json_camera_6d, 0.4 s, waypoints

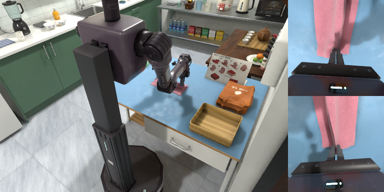R 290 -92 1467, 3 80 60, 61 -49 63, 6. L 117 -165 1575, 3 80 60, -61 49 -62, 3. Base. Camera 1739, -6 -77 -63
{"right": {"position": [0.290, -0.092, 1.467], "rotation": [-0.796, -0.345, 0.498, 0.605, -0.492, 0.626], "gripper": 0.006}, "left": {"position": [0.117, -0.165, 1.575], "rotation": [0.795, 0.343, -0.500, -0.605, 0.495, -0.624], "gripper": 0.003}, "base": [0.000, 0.000, 0.000]}

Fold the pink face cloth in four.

{"right": {"position": [0.282, -0.060, 1.475], "rotation": [-0.796, -0.343, 0.499, 0.604, -0.399, 0.689], "gripper": 0.007}, "left": {"position": [0.108, -0.133, 1.582], "rotation": [0.796, 0.344, -0.499, -0.604, 0.401, -0.688], "gripper": 0.000}, "base": [0.000, 0.000, 0.000]}
